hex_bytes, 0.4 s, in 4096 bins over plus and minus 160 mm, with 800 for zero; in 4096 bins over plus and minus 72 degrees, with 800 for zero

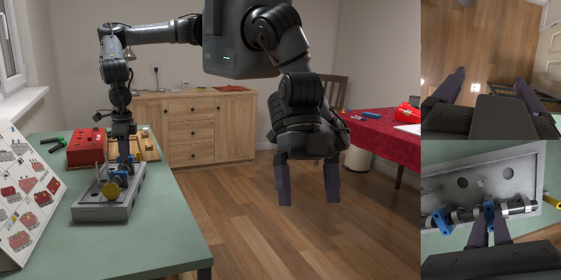R -293 389 1032, 0 100 0, -3 0 100, 15. L 186 284 533, 5 90 -44, -95 -9 -29, 94. Base. Camera 511, 0 31 95, 100 -1 0

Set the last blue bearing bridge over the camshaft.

7F97FD8A37F97FE800AD5800800800800800800000800800800
